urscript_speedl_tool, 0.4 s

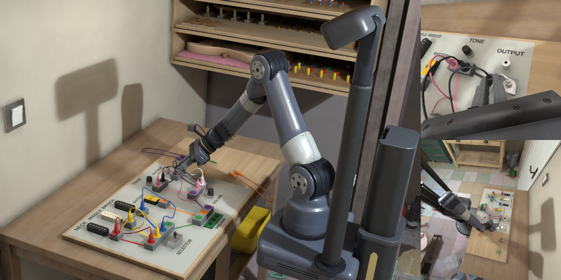R -64 975 1809, -72 70 -6, -8 0 100, 11. Base. Camera 1035, 2 43 90, 100 -5 0

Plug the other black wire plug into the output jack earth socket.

speedl(in_tool([0.000, 0.002, 0.000, 0.00, 0.00, 0.00]), a=5)
rq_move(195)
set_base([0.000, 0.000, 0.000])
